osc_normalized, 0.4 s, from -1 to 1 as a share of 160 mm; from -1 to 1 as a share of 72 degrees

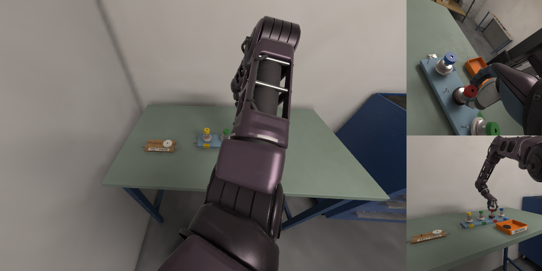R 130 -557 937, 0 0 -100, -77 64 0, 31, tips 12 18 104, 20 61 106, 5 61 106, -8 34 56, -18 33 50. Base. Head -61 46. Camera 88 -75 1370, 34 -61 -72, -88 -48 0

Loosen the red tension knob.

[0.001, 0.002, 0.004, 0.000, 0.000, 0.000, 0.50, -0.001, 0.030, 0.000, 0.000, -0.038, 0.000, 0.000, -0.033, 0.000, 0.000, 0.000, 0.000, 0.000, 0.000, 0.000, 0.000, 0.000, 0.000, 0.000, 0.000]
